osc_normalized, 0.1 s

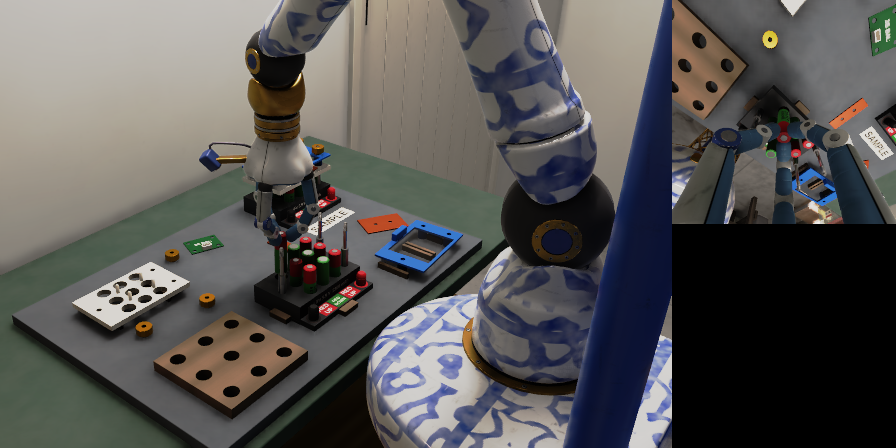R 442 1 120, 0 0 -100, 25 -97 0, 11, tips 0 -13 145, 12 6 145, -12 7 145. Base. Camera -161 666 630, 53 -70 -48, -79 -61 2

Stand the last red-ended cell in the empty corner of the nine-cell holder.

[0.006, 0.000, -0.012, -0.015, 0.012, 0.000, 0.76, 0.000, 0.000, 0.000, 0.000, 0.000, 0.000, 0.000, 0.000, 0.000, 0.000, 0.000, 0.000]
